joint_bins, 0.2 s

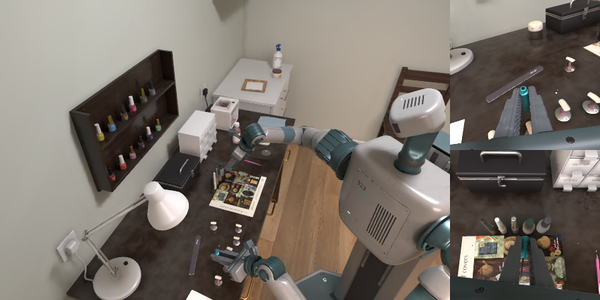R joints -42 46 55 139 -134 100 58, 285 -637 117, 29 -37 -88, -81 -59 -2, 12. L joints 37 6 -70 105 -160 51 20, 519 -265 57, 39 -78 -48, -89 -45 0, 15. Torso joints 667. Camera 788 361 1094, -34 -71 -62, -90 44 0

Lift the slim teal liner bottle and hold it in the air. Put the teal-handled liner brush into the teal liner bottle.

138 145 128 127 152 126 120 15 135 129 128 134 133 135 132 18 128
